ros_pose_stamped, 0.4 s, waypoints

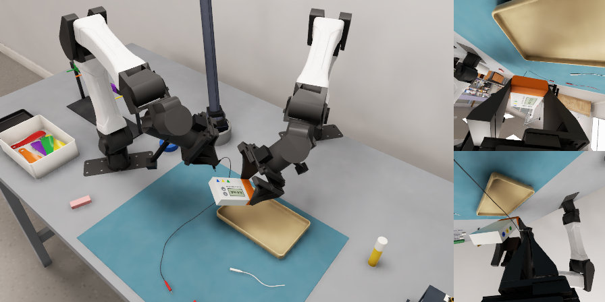R 283 -64 154, -1 81 -58, -99 7 10, 4. L 341 9 98, -5 -75 -66, 98 9 -17, 62. Camera 914 -187 742, -74 18 -65, 23 97 1
right_pose: {position: {x: 0.2830, y: -0.0638, z: 0.1537}, orientation: {x: -0.590, y: 0.665, z: 0.344, w: 0.301}}
right_gripper: {position: 0.0045}
left_pose: {position: {x: 0.3411, y: 0.0093, z: 0.0981}, orientation: {x: 0.590, y: 0.696, z: -0.329, w: 0.245}}
left_gripper: {position: 0.0616}

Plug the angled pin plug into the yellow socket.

right_pose: {position: {x: 0.2963, y: -0.0620, z: 0.1474}, orientation: {x: -0.605, y: 0.651, z: 0.338, w: 0.308}}
right_gripper: {position: 0.0000}
left_pose: {position: {x: 0.3410, y: 0.0093, z: 0.0980}, orientation: {x: 0.590, y: 0.696, z: -0.329, w: 0.245}}
left_gripper: {position: 0.0516}
